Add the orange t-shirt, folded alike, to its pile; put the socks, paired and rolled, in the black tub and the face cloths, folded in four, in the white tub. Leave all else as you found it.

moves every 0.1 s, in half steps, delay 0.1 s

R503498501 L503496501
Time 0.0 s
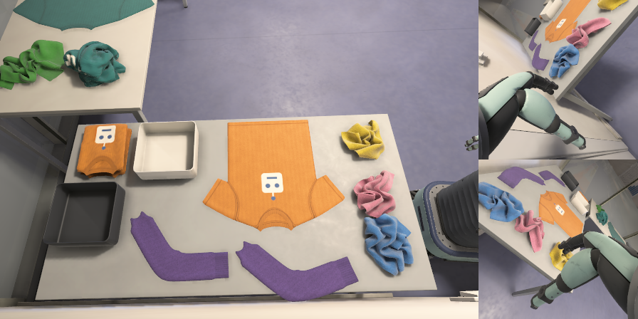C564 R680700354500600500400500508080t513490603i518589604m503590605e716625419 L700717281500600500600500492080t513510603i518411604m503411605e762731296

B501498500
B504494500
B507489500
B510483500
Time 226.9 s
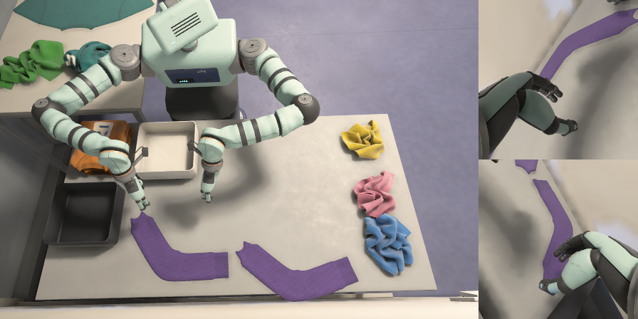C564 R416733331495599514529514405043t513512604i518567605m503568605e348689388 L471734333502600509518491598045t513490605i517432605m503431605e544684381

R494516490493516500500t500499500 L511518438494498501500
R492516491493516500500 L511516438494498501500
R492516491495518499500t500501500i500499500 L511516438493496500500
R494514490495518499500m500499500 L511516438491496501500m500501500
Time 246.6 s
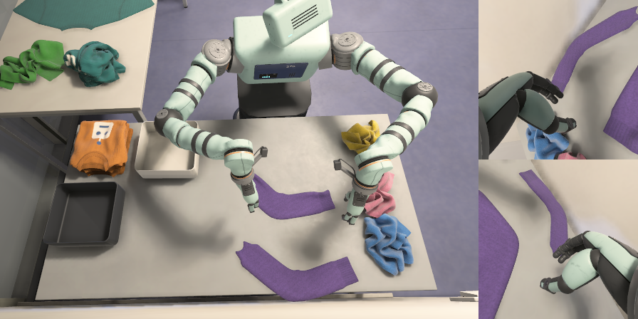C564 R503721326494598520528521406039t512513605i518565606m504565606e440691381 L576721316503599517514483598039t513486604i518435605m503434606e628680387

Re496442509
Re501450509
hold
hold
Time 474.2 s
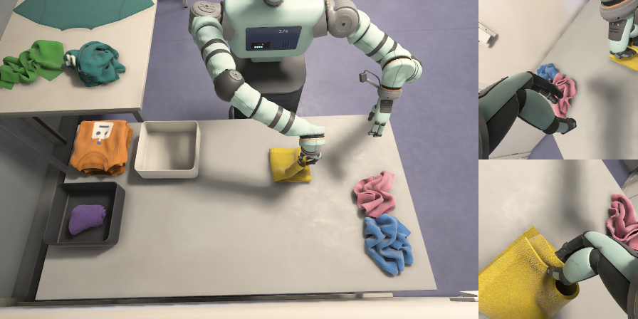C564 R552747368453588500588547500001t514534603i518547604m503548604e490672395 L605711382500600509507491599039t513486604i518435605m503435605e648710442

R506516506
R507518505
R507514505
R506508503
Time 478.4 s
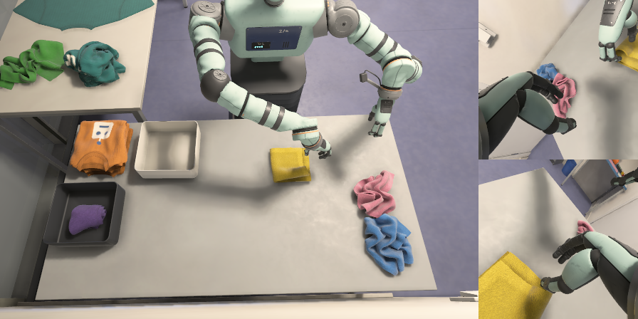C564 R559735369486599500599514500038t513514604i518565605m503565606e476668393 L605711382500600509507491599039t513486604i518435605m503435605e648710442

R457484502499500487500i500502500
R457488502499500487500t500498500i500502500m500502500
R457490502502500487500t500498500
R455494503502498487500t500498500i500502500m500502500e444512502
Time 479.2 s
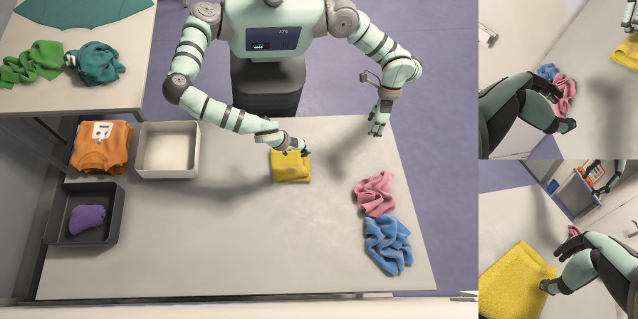C564 R541733369508600500600492500044t512511604i518568605m503568606e449673394 L605711382500600509507491599039t513486604i518435605m503435605e648710442

R453506502500500484500
R454510504500500484500t500499500
R454512504500500484500
R454512501500500484500t500499500i500501500m500501500
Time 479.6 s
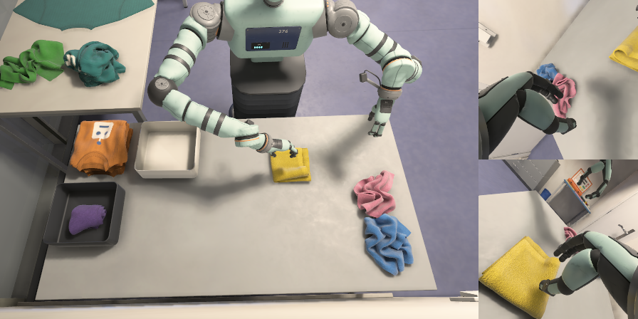C564 R531735369521598499598479500046t512510604i518569605m503569606e436681399 L605711382500600509507491599039t513486604i518435605m503435605e648710442

R453516502502500483500t500499500
R455518503501500486500e460542527
R473510502499500491500e479524516
R491502501e496510505
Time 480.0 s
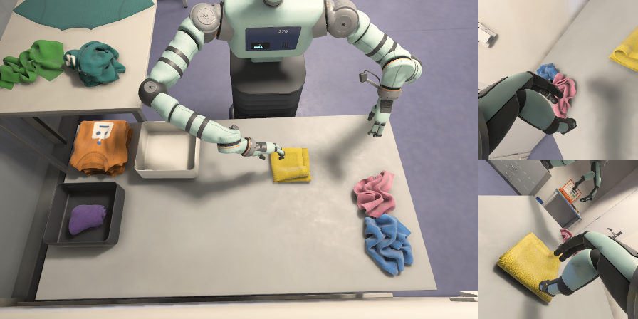C564 R523739369531595500595469500047t512509604i518570605m503569606e427689404 L604711382500600509507491599039t513486604i518435605m503435605e648710442

R499498503
hold
R501500502
R505518501
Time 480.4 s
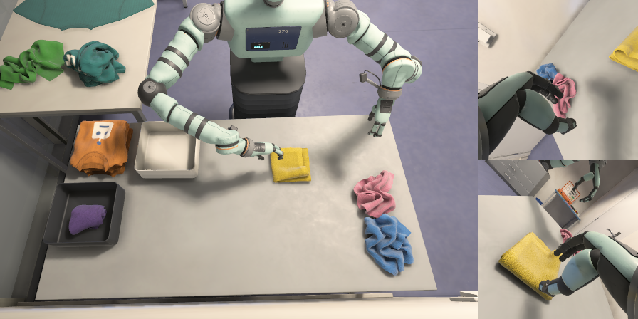C564 R523739369531595500595469500047t512509604i518570605m503569606e427689404 L605711382500600509507491599039t513486604i518435605m503435605e648710442

R513538502501498502500
R515546503
R515544503499500503500
R509532504499500503500
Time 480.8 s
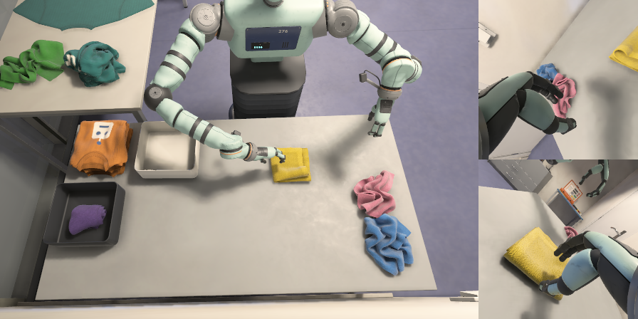C564 R526749369529596501596471501048t512509604i518570605m503569606e431696403 L604711382500600509507491599039t513486604i518435605m503435605e648710442

R501520502499500503500
R499516503499500503500
R499516503499500503500
R498514501499500503500
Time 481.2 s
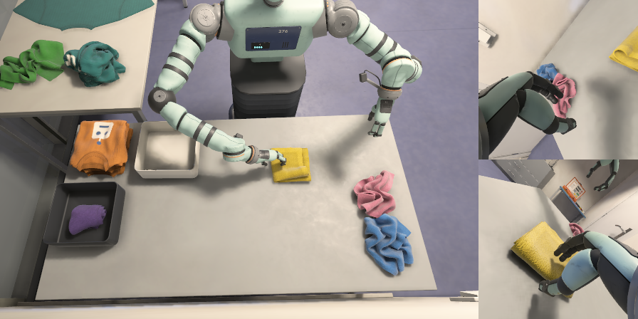C564 R527754369527596500596473501048t512509604i518570605m503569606e433698403 L604711382500600509507491599039t513486604i518435605m503435605e648710442

R498514501t500502500i500497500m500498500
R499508503499500498500t501505500
R501500502500500496500t500503500i500498500m500497500
R504500502500500493500i500499500m500499500
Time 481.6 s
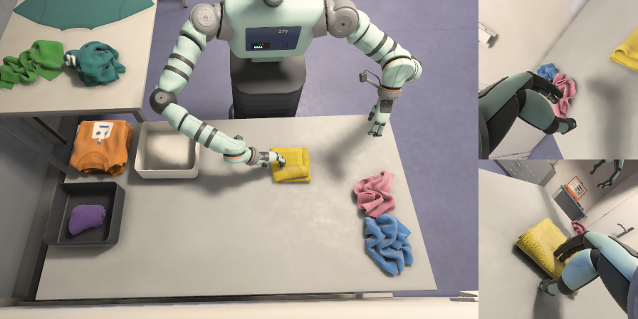C564 R527756369528596500596472501043t513512604i518568605m503568606e433700404 L604711382500600509507491599039t513486604i518435605m503435605e648710442

R504500502499500491500t500507499i500495499m501497499
R501500502499500491500t501514498i500491499m501495499e500516507
R501500502501500490500t501514498i500491499m500495499
R504498502499500491500t501515497i499489498m500493499
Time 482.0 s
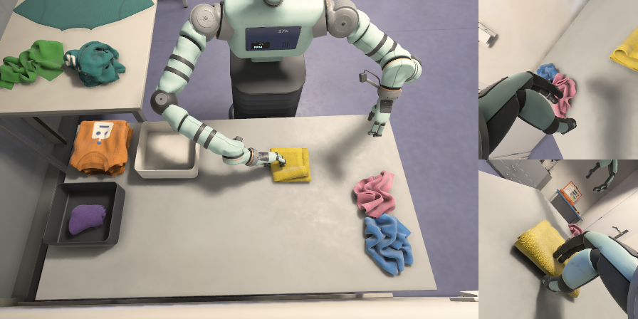C564 R528756369533594500594467501030t513520603i518562605m504564605e433702405 L604711382500600509507491599039t513486604i518435605m503435605e648710442

R504498502499500491500t501513497i499489498m500492499
R502498503499500491500t501511497i500490498m500493499
R501498502499500491500i500492498m500494499
R501498502499500491500t500507498i500493498m500495499
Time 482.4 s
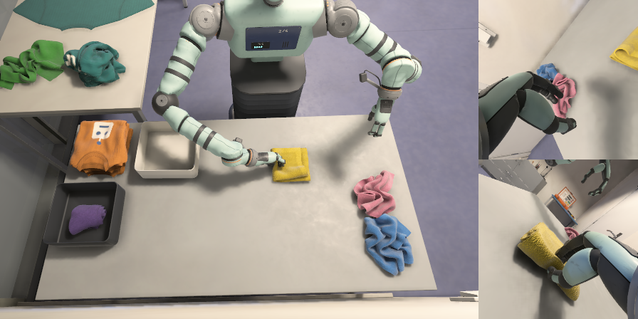C564 R529756369540591500591460501009t514533601i517553603m504556604e433707407 L604711382500600509507491599039t513486604i518435605m503435605e648710442

R503498501499500491500m500495500
Rt500507499i500493499m500496500
R499498503500500496500t500507498i500493498
Rt500508498i500492498m500496499
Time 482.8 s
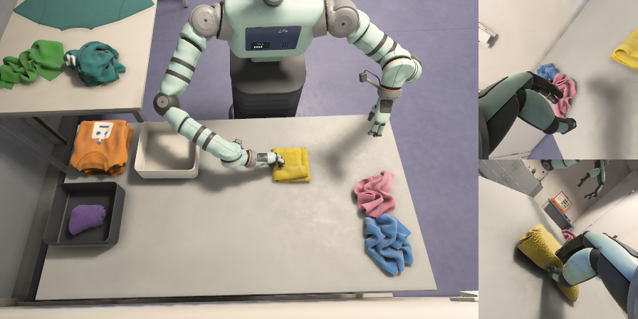C564 R529756369545589500589455501005t514534601i518551604m504553604e433710409 L604711382500600509507491599039t513486604i518435605m503435605e648710442

R501498502501500497500t500509497i500491498m500495499
R501498502501500497500
R499498503500500496500i499490497
Rt500510496m500495498
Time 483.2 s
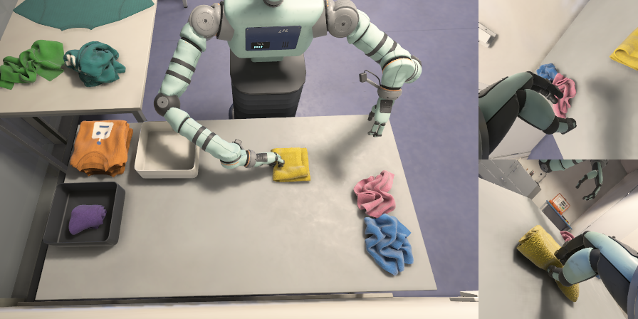C564 R529756369547588501588453501004t514534602i518550604m503551604e433712410 L604711382500600509507491599039t513486604i518435605m503435605e648710442

R499500503t500511496i499490496m500495498
hold
hold
R501490502499500503500i500490497
R501482502
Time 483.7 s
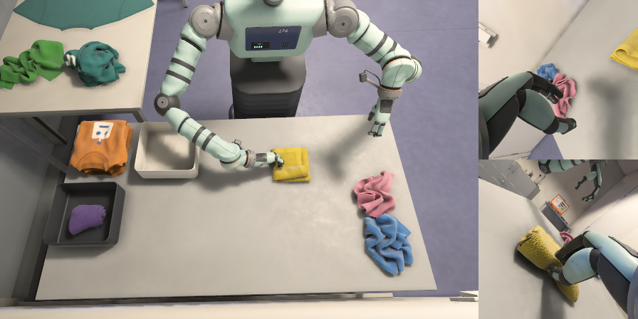C564 R529756369547588501588453501003t514534602i517550604m503551604e432711409 L604711382500600509507491599039t513486604i518435605m503435605e648710442

R501478502499500503500m501495499
R501474502499500503500t501512495i500490496
R499472503499500503500
R499470503500500504500t501513495i500490496m500495498
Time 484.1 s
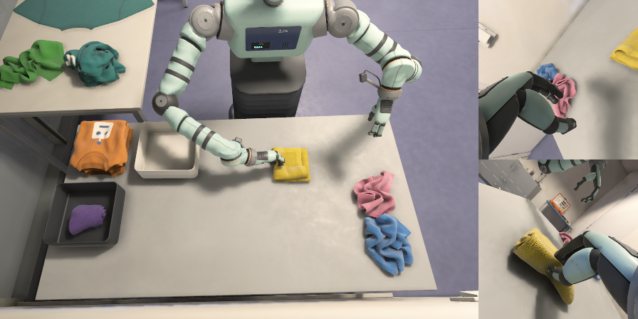C564 R530752369545589500589455501003t514533603i518549604m504550605e431707408 L604711382500600509507491599039t513486604i518435605m503435605e648710442

R499470503501502506500
R499468503501502506500e498462485
R498466501501502506500m500495498
R498466501500504507500
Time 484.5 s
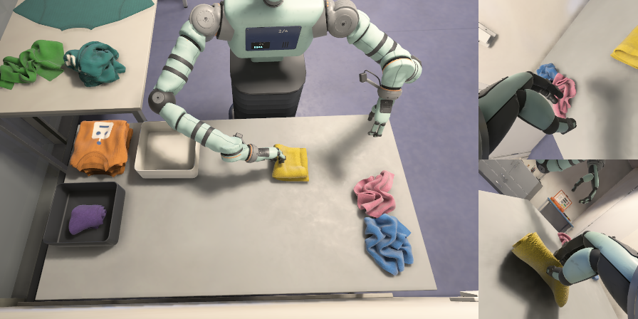C564 R530746369541591500591459500003t514533603i518548604m504549604e431699405 L604711382500600509507491599039t513486604i518435605m503435605e648710442

R498464501500504507500
R498462504501502509500
R498460504501502509500
R497460502500502507500
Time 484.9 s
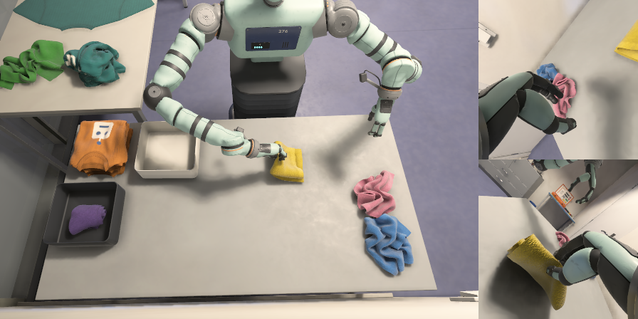C564 R529738369535594499594465498003t514533603i518548604m504549604e430689403 L604711382500600509507491599039t513486604i518435605m503435605e648710442

R494458501500502507500
R495458503501502506500t500514494
R495456503501504506500e502452496
R495454503501504509500e502448496
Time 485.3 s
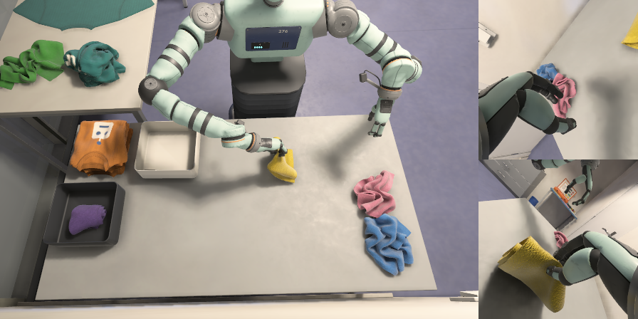C564 R528730369530595499595470495003t514533603i518548604m504549604e430679402 L604711382500600509507491599039t513486604i518435605m503435605e648710442

R494450501501502509500e503456498
R494454501500502507500
R497470502i499490496
hold
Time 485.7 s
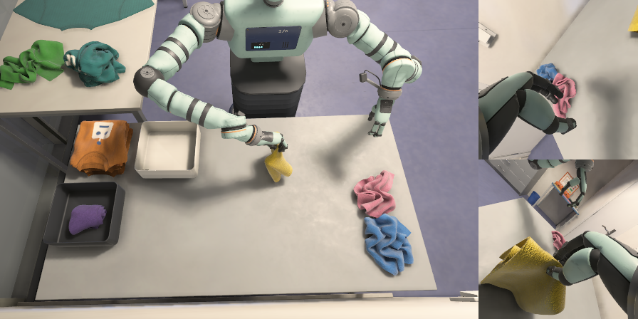C564 R527721369524597498597475493003t514533603i518548604m504549604e430671402 L605711382500600509507491599039t513486604i518435605m503435605e648710442

hold
hold
hold
hold
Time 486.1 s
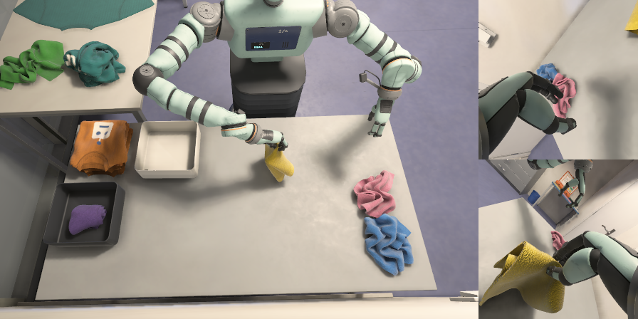C564 R527720369524597498597475493003t514533603i518548604m504549604e430671402 L604711382500600509507491599039t513486604i518435605m503435605e648710442

hold
R499498503
hold
hold
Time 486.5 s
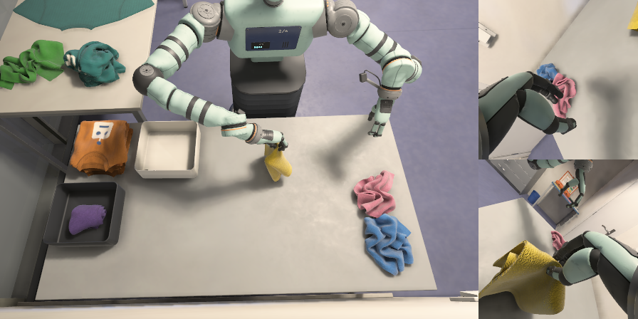C564 R527720369524597498597475493003t514533603i518548604m504549604e430671402 L604711382500600509507491599039t513486604i518435605m503435605e648710442

hold
hold
hold
hold
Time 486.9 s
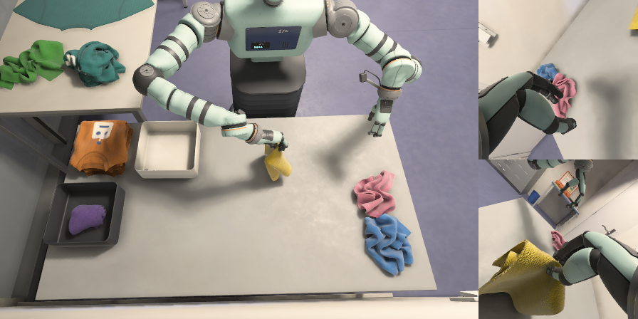C564 R527720369524597498597475493003t514533603i518548604m504549604e430671402 L604711382500600509507491599039t513486604i518435605m503435605e648710442

hold
hold
hold
hold
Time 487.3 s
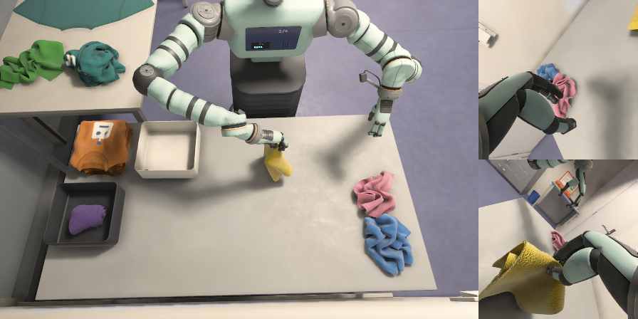C564 R527720369524597498597475493003t514533603i518548604m504549604e430671402 L604711382500600509507491599039t513486604i518435605m503435605e648710442

hold
hold
hold
hold
